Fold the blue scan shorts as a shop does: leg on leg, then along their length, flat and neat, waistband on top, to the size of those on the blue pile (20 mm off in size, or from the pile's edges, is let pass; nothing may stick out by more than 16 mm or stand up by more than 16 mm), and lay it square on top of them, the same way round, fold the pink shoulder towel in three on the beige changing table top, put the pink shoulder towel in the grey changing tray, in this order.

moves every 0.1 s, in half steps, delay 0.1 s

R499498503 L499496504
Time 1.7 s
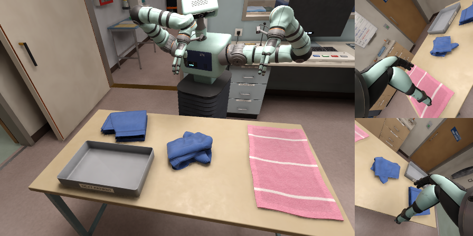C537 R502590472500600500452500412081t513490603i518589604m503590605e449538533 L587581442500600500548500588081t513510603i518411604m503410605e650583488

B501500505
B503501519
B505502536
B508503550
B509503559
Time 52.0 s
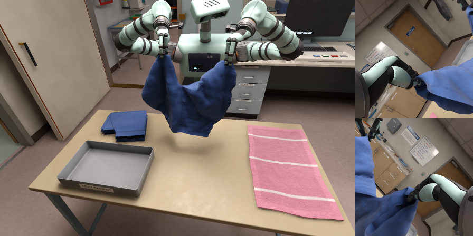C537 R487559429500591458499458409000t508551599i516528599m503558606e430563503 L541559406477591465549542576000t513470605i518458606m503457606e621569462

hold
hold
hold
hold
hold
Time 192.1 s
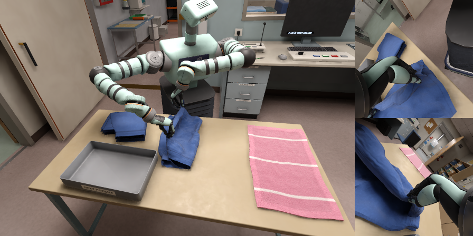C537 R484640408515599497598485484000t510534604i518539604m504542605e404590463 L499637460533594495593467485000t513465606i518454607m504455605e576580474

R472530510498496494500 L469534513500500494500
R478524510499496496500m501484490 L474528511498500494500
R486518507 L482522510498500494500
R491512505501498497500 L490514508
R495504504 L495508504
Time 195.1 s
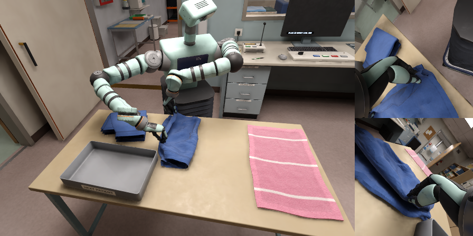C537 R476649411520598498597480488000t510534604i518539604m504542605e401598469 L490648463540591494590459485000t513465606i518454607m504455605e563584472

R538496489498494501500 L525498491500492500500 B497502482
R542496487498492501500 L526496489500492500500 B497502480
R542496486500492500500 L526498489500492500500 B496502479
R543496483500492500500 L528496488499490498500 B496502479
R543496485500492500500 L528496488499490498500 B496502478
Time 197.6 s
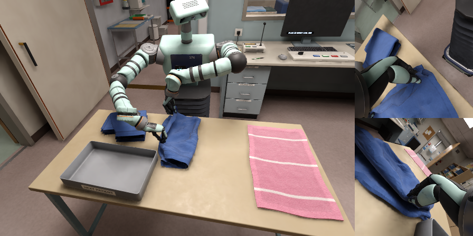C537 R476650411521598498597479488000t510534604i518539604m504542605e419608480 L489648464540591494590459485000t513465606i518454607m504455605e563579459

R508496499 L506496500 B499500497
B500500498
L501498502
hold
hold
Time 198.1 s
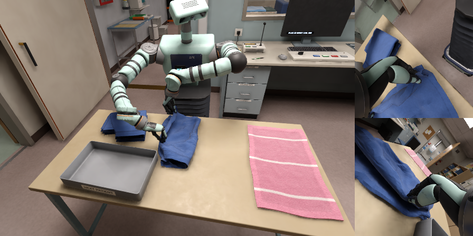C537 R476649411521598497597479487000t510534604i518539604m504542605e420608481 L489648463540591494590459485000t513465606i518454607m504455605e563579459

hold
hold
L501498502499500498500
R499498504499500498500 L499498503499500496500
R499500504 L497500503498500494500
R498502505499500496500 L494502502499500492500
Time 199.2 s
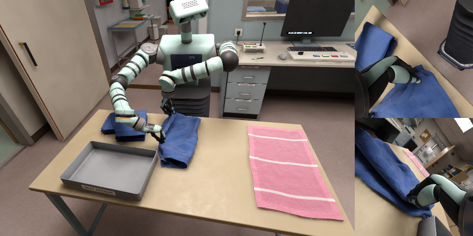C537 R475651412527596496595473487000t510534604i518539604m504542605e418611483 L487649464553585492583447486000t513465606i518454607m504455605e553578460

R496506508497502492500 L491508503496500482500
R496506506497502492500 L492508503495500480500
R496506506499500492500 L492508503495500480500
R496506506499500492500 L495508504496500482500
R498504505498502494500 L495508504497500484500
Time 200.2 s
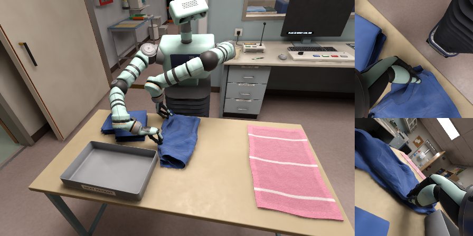C537 R473655413538592494591462486000t510534604i518538604m504542605e416619487 L484654464575565488564424490000t513465606i518454607m504455605e533579467

R501496502
hold
hold
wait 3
L504498501
hold
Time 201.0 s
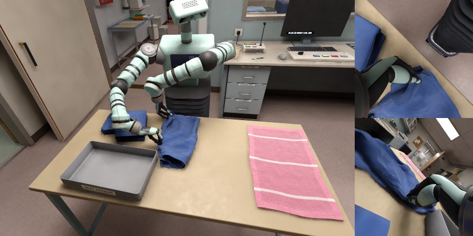C537 R472655413538592494591461486000t510534604i518538604m504542605e416619487 L484654464575564487564424490000t513465606i518454607m504455605e532579468

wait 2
Rt509536477i497479486m501487492 Lt506456472i496529483m500513492
R501496504t505517491i499495496m500499497 L501496502t502476488i498513493m499503497
Rt503493500i500517502m500514500 Lt500502497i499495498m499491499
Rt503483502i500520502m500514500 Lt500514499i500488499m500487500
Rt505479502i500522501m501517500 Lt500517499i501488499m501488500
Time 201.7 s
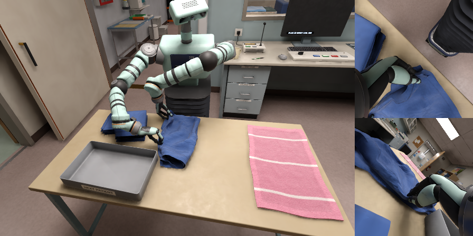C537 R472655413538592494591461486000t509535603i518542604m503547605e416619487 L484654464575564488564424490000t512465605i517453606m503452605e533580468

Rt502485501i500513499m500510500 Lt500516500i501490500
Rt501495500i500505499m500505500 Lt500506500i500497500m500498500
Li500499500
Rt500501500i500499500m500499500 Lt500499500
hold
R501494502 L503496501
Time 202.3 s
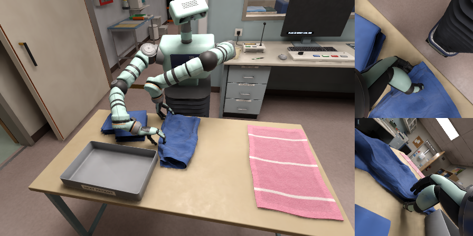C537 R472655413538592494591461486032t513517605i518562605m503561605e416619487 L484654464575564487564424490026t513480604i518442605m503442605e533579468

R499492503 L501494502i500500501m500499501
R498492505e506510500 L499492503
R498490505e509514501 L497490503i500501500
R497490503 L497490503m500501500
R497492503
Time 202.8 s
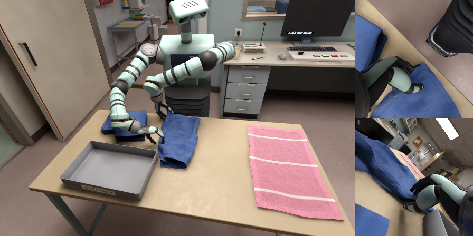C537 R471654413538592494591461486031t513517605i518561605m503561605e416620487 L483653464575564488564423490026t513480604i518442606m503441606e532579468

R497494503 L501494502
R499494503
hold
hold
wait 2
R501490504 L499492503
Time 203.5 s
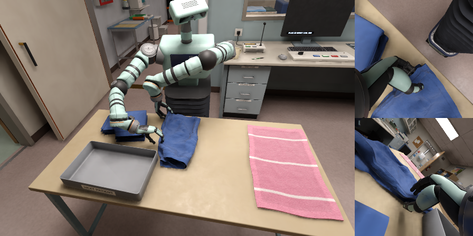C537 R470653413538592494591461486031t513517605i518561605m503561605e415620488 L483652464575564487564423490025t513480604i518442605m503442606e532579468

R499484503 L495486504
R497474503501500504500 L491478505
R495466504503500508500 L489470506
R493456505501500510500 L491460505
R491448505501502510500 L492454503501498502500
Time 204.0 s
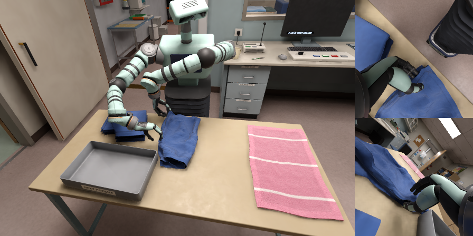C537 R469648414535594495593465485031t513517605i518561605m503561605e414617487 L480647465575564488564424490025t513480604i518442605m503442606e530577470

R493448509504512511500 L503450497501488508500
R492452513505522515500 L516448492499478515500
R494454515506528517500 L531446487498472520500
R497456516507530514500 L545448482499468522500
R498460518507528514500 L553450477499468522500
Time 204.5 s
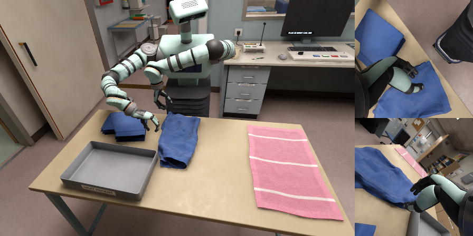C537 R466635416521598494592478467031t513517605i518561605m503561605e406607489 L483634463568573500573432503025t513480604i518442605m503442606e539567468

R498464520507528514500e480450509 L558454471499470522500
R500466519507530514500e491468503 L562460470499470522500e595476493
R501466516507530514500e493454505 L562466470499470522500
R501468516506530513500 L558470471496470518500
R502470518510528509500 L554474473494472515500
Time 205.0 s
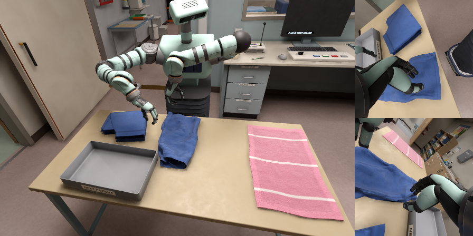C537 R465626420506600497581493441031t513517605i518561605m503561605e400594493 L499624455548586516582449527025t513480604i518442605m503442606e566559465

R503472516511528509500 L553478471492474513500
R503472516511530509500 L555480470491476511500
R503474516511530509500 L555480468491476511500
R504474518511530507500 L554480466491474511500
R506474517509528507500 L556482466491476511500
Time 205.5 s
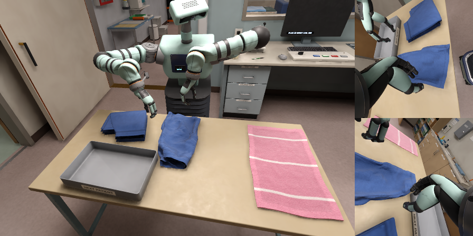C537 R465619425498600507561506421031t513517605i518561605m503561605e401583493 L513619446532593519578463551025t513480604i518442605m503442606e586556468

R506476517510528509500 L556486466491476511500
R506480517511528507500 L554488466491476511500
R508482516510524505500 L550490468493480511500
R506484513508520506500 L541494473494484508500
R504488511506516504500 L531496479496486506500
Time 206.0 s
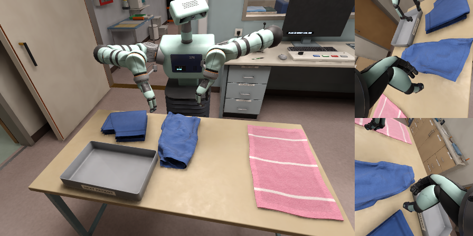C537 R466614429494598517539518410031t513517605i518561605m503561605e404574493 L527616436517597517568476569025t513480604i518442605m503442606e602558474

R503492508503510503500 L521496486495490504500
R502494506503506501500 L513496494496494501500
hold
L501496502500500500500
hold
hold
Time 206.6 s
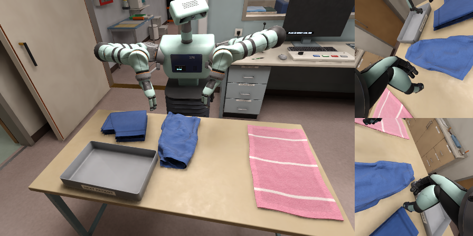C537 R467613430494598520532521407031t513517605i518561605m503561605e406571492 L531616433514598516564479574025t513480604i518442605m503442606e607559476

hold
hold
R499498503 L499498503
R497498503 L497498503
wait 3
L497496497t500506500i500494500m500494499
L492498488498498501500t500507500i500492500m500492499
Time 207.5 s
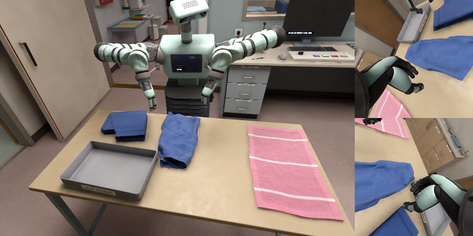C537 R467614431494598520532521407031t513517605i518561605m503561605e405571492 L531616433514598516564479574025t513480604i518442605m503442606e606559476

L486502477497494503500m500493500e478500486
L478504467497494503500
L470508455493492505500
L465516447491490505500
L463522441491488505500
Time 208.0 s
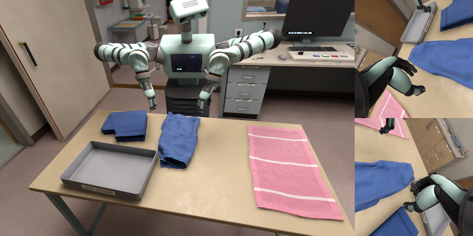C537 R467614431494598520532521407031t513517605i518561605m503561605e406571492 L526618425511598514561483577039t513486604i518435605m503435605e600560472

L461526437491486505500
L463530437489486506500
L464534440489486506500
L466538444489486506500
L468540445489486506500
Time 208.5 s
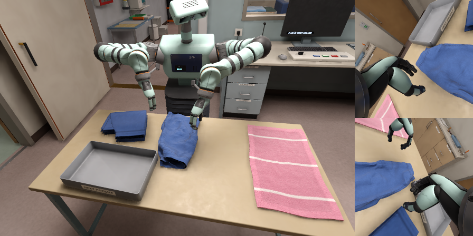C537 R467614430494598520532521407031t513517605i518561605m503561605e405571492 L515626407505600508551491585040t513487604i518434605m503435605e587567464

L470542445489486506500e447536482
L471544447489486506500
L473550448491484505500
L477558451492484503500
L484560467494488502500
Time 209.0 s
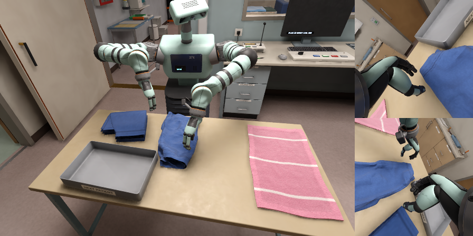C537 R466614431494598520532521407031t513517605i518561605m503561605e405571492 L507639391500600501539500592040t513487604i518434605m503435605e572577459

L493558486496492501500
L499550496496494501500
L503540501
L503528503
L501516504
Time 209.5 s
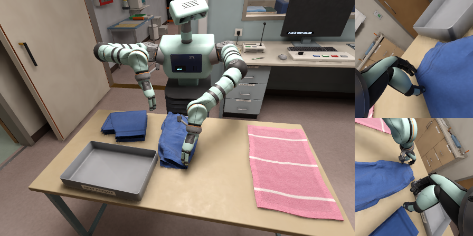C537 R466614431494598520532521407031t513517605i518561605m503561605e405571492 L504654386499600498532502595040t513487604i518434605m503435605e565588458

hold
L501500504
hold
hold
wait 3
L504496505
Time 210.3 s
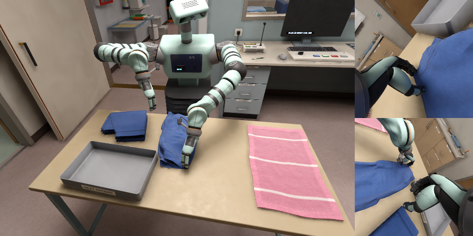C537 R466614431494598520532521407031t513517605i518561605m503561605e405571492 L504657386499600497532503595039t513487604i518434605m503435605e564590458

hold
Li499501500
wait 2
L501498504
L501502504
L501502504
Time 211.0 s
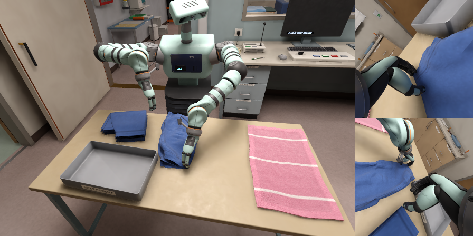C537 R466614431494598520532521407031t513517605i518561605m503561605e405571492 L504657386499600497532503595039t513487604i517435605m503435605e565589458

L501502504i501500501
hold
L501502504
L501504502
hold
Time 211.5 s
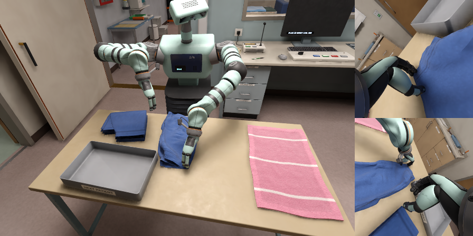C537 R467613431494598520532521407031t513517605i518561605m503561605e405571492 L504658386499600497532503595039t513487604i518435606m503435605e564590458

L501504504t500500501i500499500
Li500499499
hold
Lt500501500
Lm501500500
L501496502
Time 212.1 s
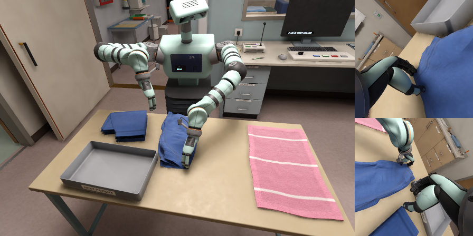C537 R466614431494598520532521407031t513517605i518561605m503561605e406571492 L504658386499600497532503595039t512486605i518435605m503435605e564590458

L501492502
L501484504
R501496504 L501468504
L501452504m499500500
L501442504500502500500
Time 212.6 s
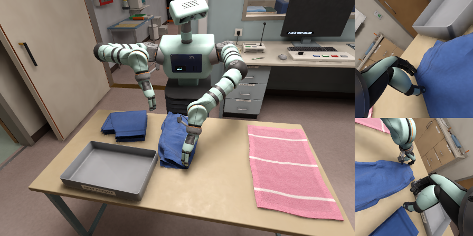C537 R466614430494598520532521407031t513517605i518561605m503561605e405571492 L504653386499600497532503595040t512487605i518434605m504435605e565588458

L502440512
L503446522
L506454530
L508464535
L507474533e515474506
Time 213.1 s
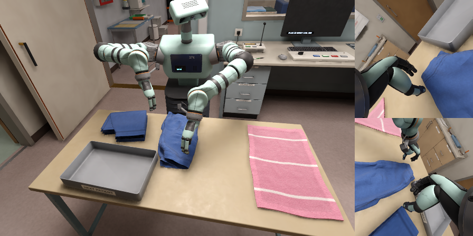C537 R466614431494598520532521407031t513517605i518561605m503561605e405571492 L505640391499600497533503594040t512487605i518434605m503435605e570579459

L504484524
L501490515
L503496508
hold
hold
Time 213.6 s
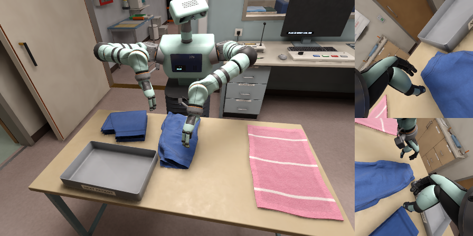C537 R466614431494598520532521407031t513517605i518561605m503561605e405571492 L506637395499600497533503594040t512487605i518434605m503435605e573574460

hold
R504498501t499496500i500504500m500504500 L502496506t500505500i500495500m500494500
R507502495498502501500 L504498511t500506500i500494500m500493500
R511508488m500504500 L506498517500498500500
R516512484496502499500t500498500 L509498525
R520516478494502500500 L511498532
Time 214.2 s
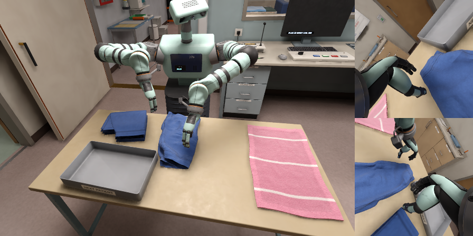C537 R468615429494598519531520407038t512514605i518565605m503565605e407571491 L506637397499600498533503594050t512492605i518429605m503429605e575573460

R522520473493504498500 L512498540500498500500
R526526470493506498500 L514500546
R527528467491506499500 L515502548500498500500
R525526468491504499500 L515502548
R522528471490504497500 L515502548500498500500e517488507
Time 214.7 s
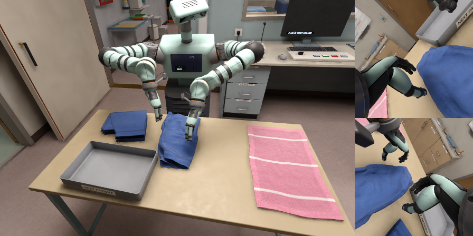C537 R474622420496599514527514405039t513513605i518565605m503566605e413576485 L509638407499600497531503595052t512493605i518429605m503428605e581569462

R518528473490506497500 L513504550e513484508
R517528475491506499500 L513506550502498499500e513490506
R516526478491504499500 L513502550
R512528479491504499500 L512508553500498500500
R509526478491504499500 L513508555500496500500
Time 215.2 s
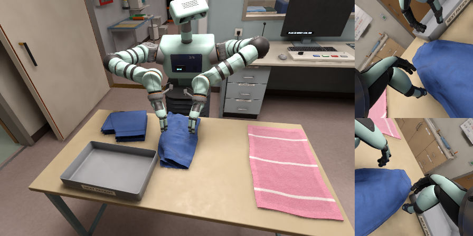C537 R479630412498600506523507403039t513513605i518565605m503566605e418582481 L513640421499600497530503595052t512493605i518429605m503428605e586566464

R510528480493502498500 L512508559502496499500
R509526482493502498500 L512510559502496499500
R507524483493502498500 L511512557
R506528485493502498500 L509514552500496500500
R502530487493502498500 L506516542
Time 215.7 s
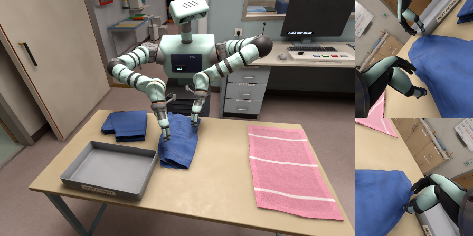C537 R482639406500600500520500402039t513513605i518565605m503566605e422588479 L516643436498600497526504596052t512493605i518429605m503428605e590565466

R499532490496502499500 L502520529501498497500
R495534493496502499500 L500526519501498497500
R490538497 L500530513
R489538500 L499530509
R491532503 L498526507
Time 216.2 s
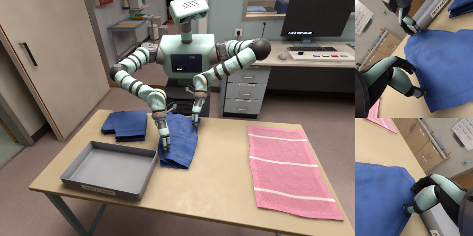C537 R481649402500600496519496402039t513513605i518565605m503566605e423595478 L517650443499600497524503597052t512493605i518429605m503428605e588568464

R491524505 L499522504e489516493
R493518505 L501514502
R497508503 L501506502
R499502503 L501502502
hold
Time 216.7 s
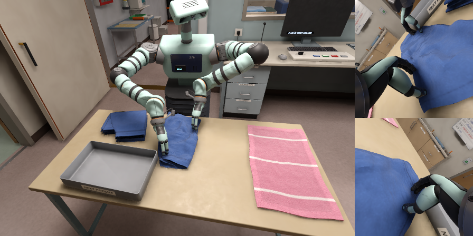C537 R479656403500600496519496402039t513513605i518565605m503566605e422599479 L517656444499600497524503597052t512493605i518429605m503428605e586572462

hold
hold
Lm501500500
hold
L498498501
hold
hold
L501498502
hold
Lm499500500
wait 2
R499500503 L501500502
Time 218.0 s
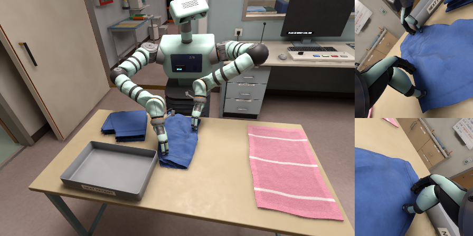C537 R479656403500600496519496402039t513513605i518565605m503566605e422599479 L517656444499600497524503597052t512493605i518429605m503428605e586572462

R499504503 L501502502m500499500
R501506502 L501504502
R501506502 L500504500
R501508502
R501508502i500500501 L499500503
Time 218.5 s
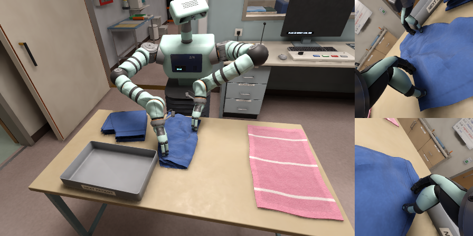C537 R479657402500600496519496402039t513513605i518565605m503566605e422600479 L517657443499600497524503597052t512493605i518429605m503429605e586573462

R499510503m500500501 L499502503
Lt501501500
R500508500 L500502500m501499501
R500506500t501499500 L500504500
Ri500501500
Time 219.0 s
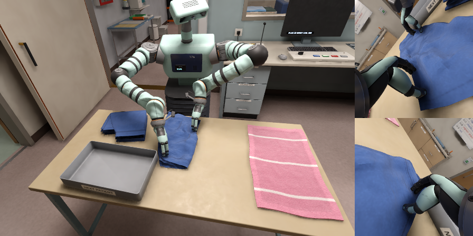C537 R479658403500600496519496402039t512513604i518565606m503566606e422600479 L517658444499600497524503597052t512493605i518429605m503428605e585574462

hold
Rt502500501
hold
Rm500500499
R499502503i500501499 L500498500i500499501
R499496503t503500500 L501492502t501501500
R499482503500502500500 L501478502m500500499
R499466504t502499500 L500464500498502501500
R501452508500504500500t500499500 L500456500
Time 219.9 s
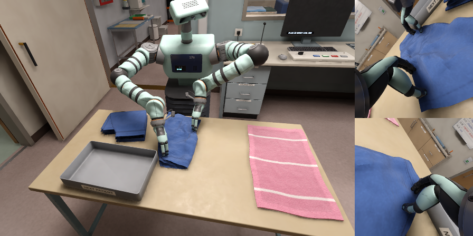C537 R479657402500600497518497402039t514513605i518566605m503565605e422599479 L517656443499600497524503597053t513493605i518427606m504428606e586572462

R500446511t499500500i500500501 L499450498498502501500
R494452519500506500500t498500500 L499454492498504501500
R491460529500512500500 L500464481498506501500
R483466544502514499500i500499500 L500472468
R479472562502514499500 L498476458500504500500
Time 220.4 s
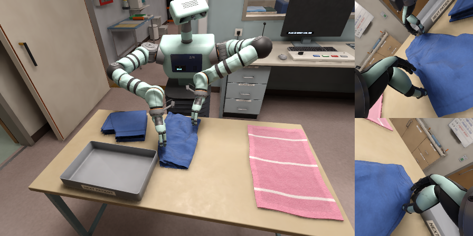C537 R478645406500600496512496401040t513513605i518566606m503565605e418592480 L517645441499600496528504596054t513494605i518428606m504428605e590566465

R477476574500514500500 L497480454500506500500e503496501
R478480577500514500500 L496482451500506500500
R488486576502512499500 L492488452500506500500
R498496568503512501500 L491496455
R505502564503512501500 L491500455498502501500
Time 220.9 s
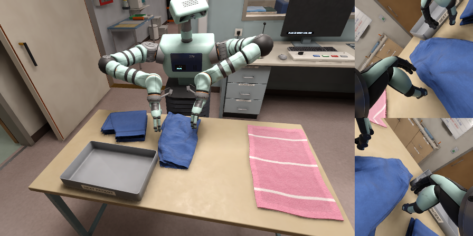C537 R472639425500600496499496400040t513513605i518565605m503565605e408585487 L516640428499600497532504595054t513494605i518428606m504428605e590565466

R510506566502512499500 L488502460498504501500
R514506565502512499500e505488496 L487504462
R517508560501510502500 L488504466498502501500
R518510551501508502500 L490506472e480510492
R516508541502506499500 L490504478498502501500e481506494
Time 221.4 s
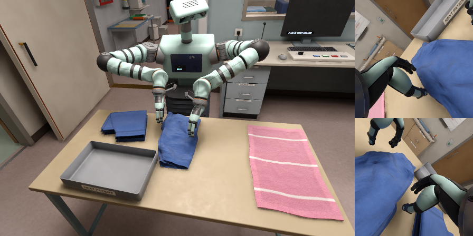C537 R475641442499600496488496401040t513513605i518565605m503565605e407582488 L512642416499600496535504594054t513494605i518428606m504428605e586569463

R512508530502504499500 L493504486500502500500e487512494
R508504518500504500500 L495502491
R506500511 L497500497
R502500506
hold
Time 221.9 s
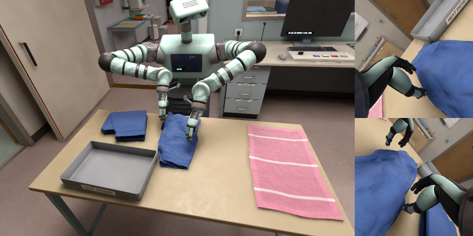C537 R478643449500600496484496401040t513513605i518565605m503565605e410582486 L510643411498600497536504593054t513494605i518428606m504428605e583570462

hold
R501504502 L503504501
R499512503 L503512501
R499524503 L501524502
R499536503 L501534502
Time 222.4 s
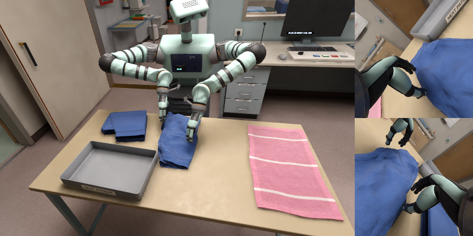C537 R478646449500600496484496401040t513513605i518565605m503565605e410583486 L511646411498600496536504593054t513494605i518428606m504428605e583571462

R499540503 L501540502
R499538503 L501538504
R499528504 L501528504
R499516504 L503516501
L503506501t500495500m500501500
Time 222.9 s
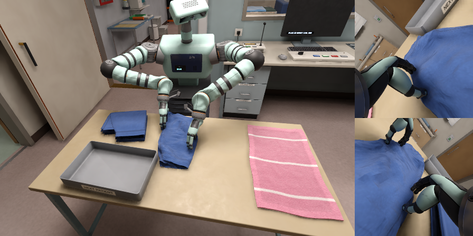C537 R477656449499600497484496401040t513513605i518565605m503565605e410591485 L511656411498600497536504593054t513494605i518428606m504428605e582578460

R501500502 Lt500489500i500504500m500503500
Lt500484499i500508500m500505500
Lt500489499i500507499m500505500
Li500505499m500506500
Li500504499m500506500
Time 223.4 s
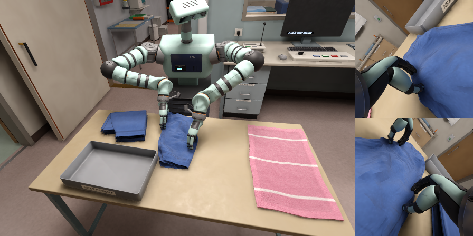C537 R477656449500600497484497401040t513513605i518565605m503565605e410592485 L511656411498600496536504593034t513480604i518435605m504433605e582579460

Lt500501500i500502500
R501500502 L499500503
R501502502 L499502503m500502500
R501504502 L501502502
R501504502 L501502504
